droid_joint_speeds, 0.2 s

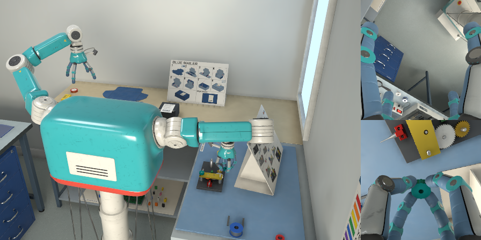R joints 29 94 -57 122 -100 62 -75, 301 -451 133, -1 1 -100, 41 -91 -1, 20, tips 0 -17 123, 17 0 123, 0 17 123, -17 0 122. L joints 92 73 -54 100 -69 113 -37, 416 308 486, 0 0 -100, 0 -100 0, 126, tips 0 73 123, 73 0 123, 0 -73 123, -73 0 123. Torso joints 599. Base. Camera -1081 -575 1175, 84 21 -49, 24 -97 0

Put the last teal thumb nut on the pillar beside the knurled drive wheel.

[0.15, -0.47, -0.12, -0.22, -0.26, 0.14, -0.65, 0.96, 0.000, 0.000, 0.000, 0.000, 0.000, 0.000, 0.000, 0.000, 0.000, 0.000, 0.000, 0.000, 0.00, 0.00, 0.00, 0.01, 0.00, 0.00, 0.01, 0.00, 0.000, 0.000, 0.000, 0.000, 0.000, 0.000, 0.000, 0.000, 0.000, 0.000, 0.000, 0.000, 0.002, 0.000, 0.000, 0.00]
